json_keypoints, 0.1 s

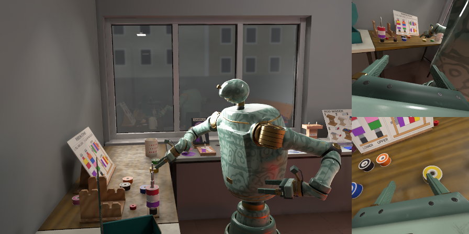R 457 -350 886, 74 -30 -61, -38 -92 -1, 82. L 148 284 943, 62 -77 -15, -78 -63 -4, 110. Base. Camera 875 1219 1419, -32 -94 -14, -94 33 -2
{"right": {"points": [368.9, -314.7, 959.0, 476.7, -303.3, 886.6, 437.8, -397.4, 885.5]}, "left": {"points": [73.1, 376.3, 961.3, 97.5, 243.6, 940.8, 198.6, 325.1, 945.7]}, "base": [0.0, 0.0, 0.000]}

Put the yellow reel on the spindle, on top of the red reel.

{"right": {"points": [364.0, -352.9, 953.8, 471.7, -350.7, 880.5, 424.8, -441.1, 879.5]}, "left": {"points": [73.2, 376.3, 961.3, 97.6, 243.6, 940.8, 198.7, 325.1, 945.6]}, "base": [0.1, 0.0, 0.000]}
